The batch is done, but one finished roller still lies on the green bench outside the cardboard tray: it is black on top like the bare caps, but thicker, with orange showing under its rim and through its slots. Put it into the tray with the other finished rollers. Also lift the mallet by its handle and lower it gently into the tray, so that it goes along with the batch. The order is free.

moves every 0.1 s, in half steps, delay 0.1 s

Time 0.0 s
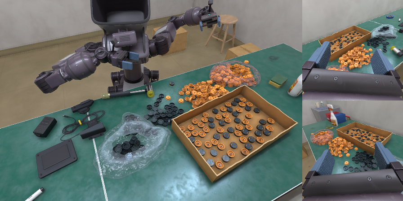C547 R477628437596507473474487404094e354653427 L588618513487507401406530515094e544657614

hold
R489498489500504500500 L493510490502506498500
R472496470500510500500 L482526475508516496500
R453494449500516500500 L472542462512526495500
R436490434500520500500 L463552454516530493500
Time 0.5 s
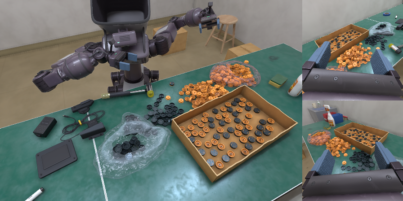C547 R472627432594507467468487406094e347652430 L585623508477512403409532526094e548658613

R421488429500524500500 L461556450515532491500
R413488427500528500500 L459556452517534491500
R409488429500528500500 L459558454517534491500
R406488434500528500500 L459558454517534491500
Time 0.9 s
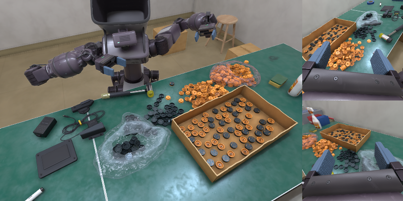C547 R454625417587507450452487414094e332649442 L577634498456525414420533550094e559658608

R402488438500528500500 L457558457516534493500e554486469
R400488442500528500500 L457558459516534493500
R399486448500526500500 L455558461517534491500
R395488454500526500500 L455558461517534491462
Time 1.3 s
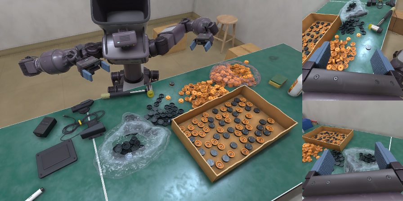C547 R433622405575507435436487425094e318644458 L568647490438537431437530572094e571655600

R393488459500528500500 L456558463515532491500
R392488465500528500500 L454556467515532491500e555476448
R394488471500526500500 L452556469517534491500e557470442
R396488474500526500500 L450556469517534491500e558472436
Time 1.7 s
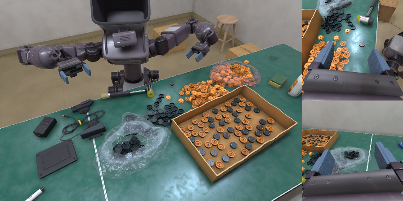C547 R410619398561506421422487438094e310637478 L558659482427548452459524588066e583651590

R413492481500522500500 L450558471515534491500e556474430
R431492488500516500500 L448556475515532491500
R456494495500510500500 L446556477515532491500
R482498497 L445556479517534491500
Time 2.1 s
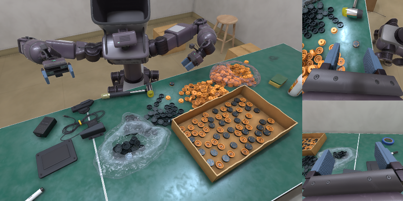C547 R395618395551506414415487448094e307631490 L547671477421557477482515597056e594646574

L445554483517534491500
L443552488515532491500e540472401
R500500500 L447546493514530493500e532474406
L454538497512526495500
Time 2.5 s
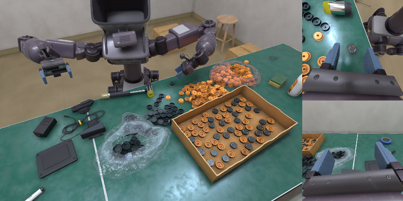C547 R395618395551506414415487449094e307631491 L535682474423563503507504600056e603641553

L470526498508516496500
hold
hold
hold
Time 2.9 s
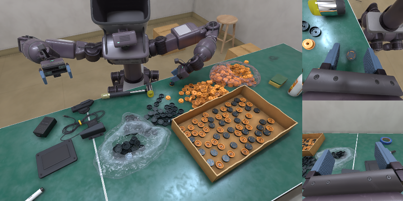C547 R395618395551506414415487449094e307631491 L531685474424564511514500599056e604640546

hold
hold
L494520502
L488540507
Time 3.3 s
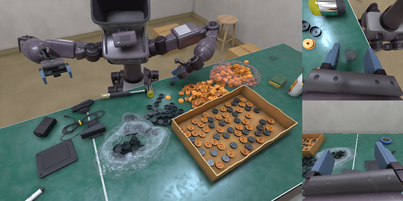C547 R395618395551506414415487449094e307631491 L531686474424564510514500599056e605640546

L488550507
L490546505
L492540504e501494480
L494530502
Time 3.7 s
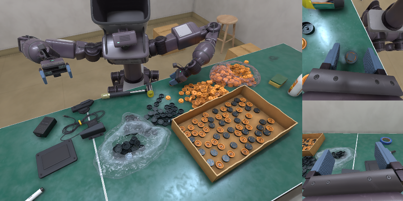C547 R395618395551506414415487449094e307631491 L529696475424564510514500599056e605640542

L498516502
L500506500
hold
L500500500500500500469
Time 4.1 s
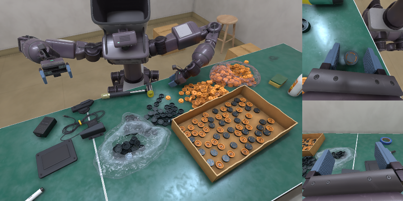C547 R395618395551506414415487449094e307631491 L528698476424564510514500599056e605639541

hold
hold
hold
hold
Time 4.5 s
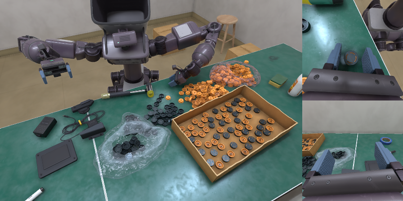C547 R395618395551506414415487449094e307631491 L528698476424564510514500599035e605639541

hold
hold
hold
R500492502 L500494500e502512506
R500474506498500500500e500480506 L500480500498500500500e505534516
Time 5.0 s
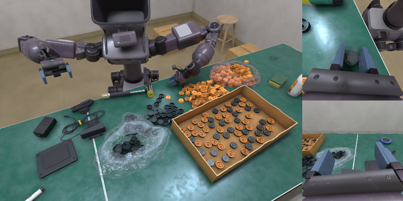C547 R395618395551506414415487449094e307631491 L528698476424564510514500599033e605640542

R501454512496500500500e503466510 L500464500e507544524
R501438514e502464506 L500448502496500500500e507544522
R498438506498500500500e502472498 L498442502e505534516
R498446502e502478494 L500450500e504516508
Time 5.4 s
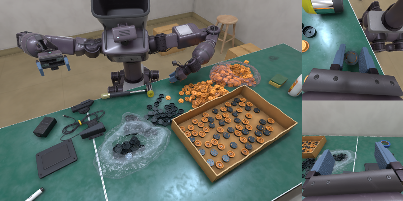C547 R395605397551504414415486449094e308624492 L528687476424564509514503599033e607649547

R498456500e502478496 L500456500e504498500
R500460500e504474498 L500460500e504486498
R500462498e506474496 L500460500e502486498
R500472496e504478498 L500468500e500486500
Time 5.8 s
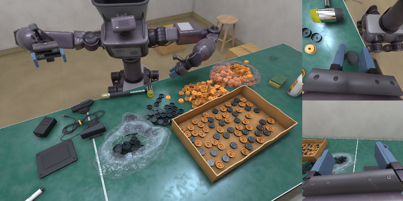C547 R395596398551504414415486449094e308619491 L528678476424564509514503599033e607647547

R500478496e506484500 L500474500e500490500
R500482496502502500500e506484498 L500478500502500500500e498498496
R500484492e508478500 L500478498e498498496
R501494490504500500500e508478501 L500486498502500500500e496502494
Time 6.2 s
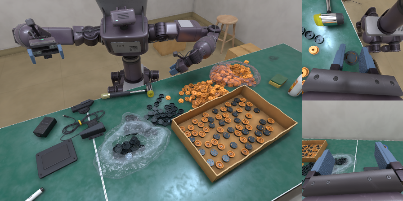C547 R395591396550505414415486449094e309615491 L528673476424564510514502599033e607646546

R501510488 L500500500504500500500e496516498
R501516490 Le496518496
hold
hold
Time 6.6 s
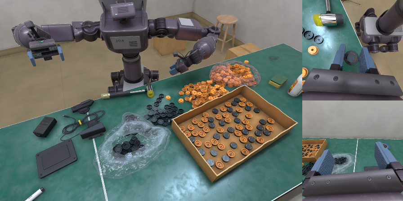C547 R395594394551507414415488449094e310614491 L528674475424564511514499599033e606649546

L500494504
hold
hold
hold
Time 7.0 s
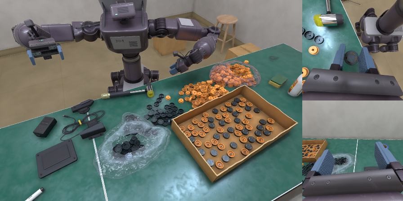C547 R395594394551506414415487449094e310614491 L528673475424564511514500599033e606648546

hold
hold
hold
hold
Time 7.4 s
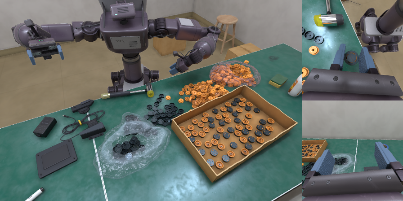C547 R395593395551506414415487449094e310614491 L528673476424564511514500599033e606648546

L515494485500490506500
L532490472499480514500
L544488461499472520500
L546486459499470522500
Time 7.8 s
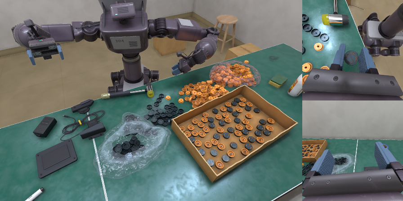C547 R395593395551506414415487449094e310614491 L534671471418557501502501600033e605653550

L545486457499468522500
L547488457497468522500
L549488457495468522500
L551488455495468520500
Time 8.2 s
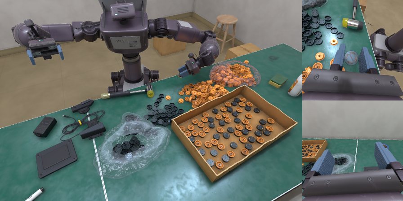C547 R395593395551506414415487449094e310614491 L544669462412543481479500598033e602661554

L551488453493468518500
L551488453493466518500
L553490455493466516500
L555490454491466515500
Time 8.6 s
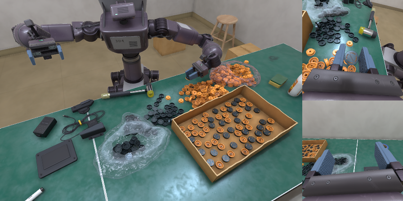C547 R395593395551506414415487449094e310614491 L555666452414530458456500590033e600668556

L557490452491464515500
L559490450491464513500
L561492450491464511500
L563494450493464508500
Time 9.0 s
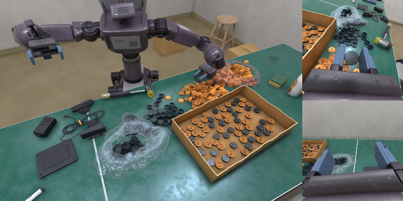C547 R395593395551506414415487449094e310614491 L567664441425519436435501576033e597673556

L565494450492462506500e502500494
L565494450494462504500e505494492
L565496450496460502500
L567496450498460500500
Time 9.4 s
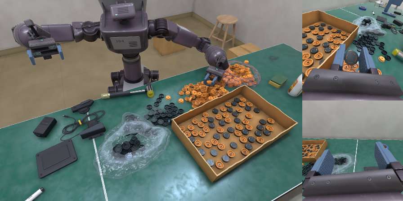C547 R395593395551506414415487449094e310614491 L581663431445513418417500556033e598673554

L567496450500462500500
L569498452502462498500
L569502452504460498500
L567502454506462498500
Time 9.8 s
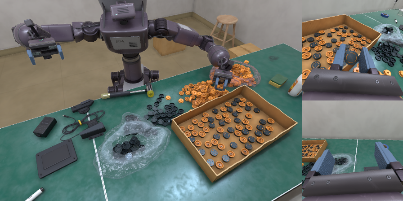C547 R395593395551506414415487449094e310614491 L595663420470514406405500531033e602664550

L562502458508464498500
L558502462510466497500
L556504464512468497500
L554508463512470499500e506340428
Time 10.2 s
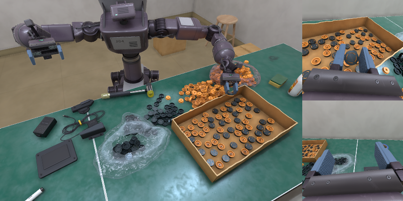C547 R395593395551506414415487449094e310614491 L607663412493521402400500507033e608636542

L550510467512472499500e491370424
L539506476510478499500e488412439
L527504484508484500500
L521504487506488500500
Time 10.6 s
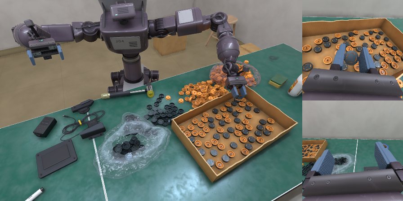C547 R395593395551506414415487449094e310614491 L615665406509527404400500491033e606617529

L521506489506488500500
L521506487506488502500
L521506487508488501500
L523506487508486501500
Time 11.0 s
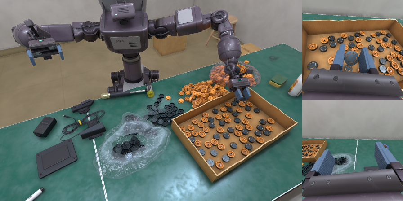C547 R395593395551506414415487449094e310614491 L619666403516531406401500483033e605614525

L525508486508486501500
L525512484510486501500
L525512482510484503500
L531516480510480503500
